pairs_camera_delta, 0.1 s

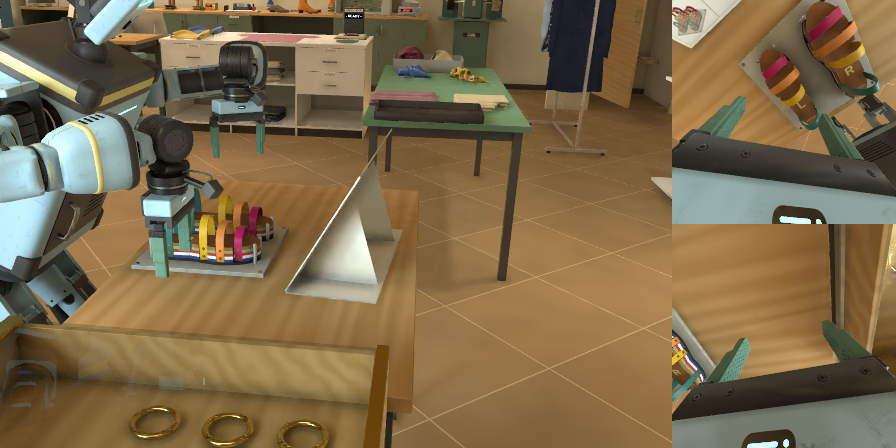R -278 56 1168, -1 93 36, -13 35 -93, 101. L -232 -175 1615, -3 95 32, -85 14 -50, 101. Base. Camera 636, 2 -93 -35

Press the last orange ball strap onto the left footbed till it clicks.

R: position x=+0 y=-1 z=+0 | L: position x=+0 y=-2 z=+4 rotation rx=+0.5 ry=+21.0 rz=+6.8 | base forward=+0 left=+0 turn_left=+0.0
